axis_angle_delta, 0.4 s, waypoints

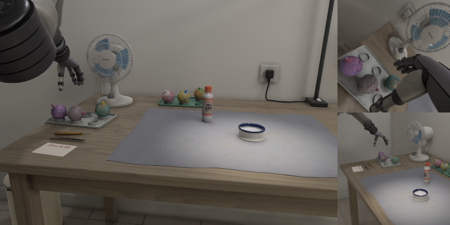R 613 48 149, 1 0 -100, 100 -8 0, 81, tips 13 -11 103, 18 89 104, 3 89 106, -10 90 102. Camera -308 -443 355, 94 14 -30, 14 -99 0

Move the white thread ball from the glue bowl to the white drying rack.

position: -0.2 0.0 0.8; rotation: 0.06 0.28 -0.96 0.6; thumb: 0.0 0.1 0.1; index: 0.0 0.0 0.0; middle: 0.0 0.0 0.0; ring: 0.0 0.0 0.0
